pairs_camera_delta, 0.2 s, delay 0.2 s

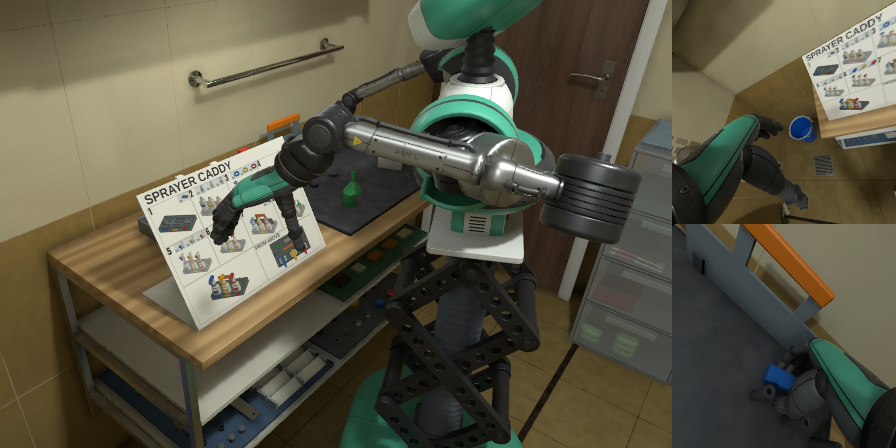R -50 -259 1915, -3 86 52, -87 -28 40, 38, tips 15 18 124, 24 70 125, 6 72 125, -10 40 66, -21 39 60. L -112 20 851, -3 86 51, 96 17 -21, 96, tips 15 12 123, 21 -106 124, 4 -106 125, -12 -107 122, -28 -104 102. Base. Camera 797, 4 -85 -52

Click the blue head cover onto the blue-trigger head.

R: position x=-1 y=+1 z=+1 grip=-15 thumb thumb_x=+0 thumb_y=+8 thumb_z=+0 index index_x=+0 index_y=-9 index_z=+0 middle middle_x=+0 middle_y=-8 middle_z=+0 ring ring_x=+0 ring_y=+0 ring_z=+0 little little_x=+1 little_y=+0 little_z=+0 | L: position x=+0 y=+0 z=+0
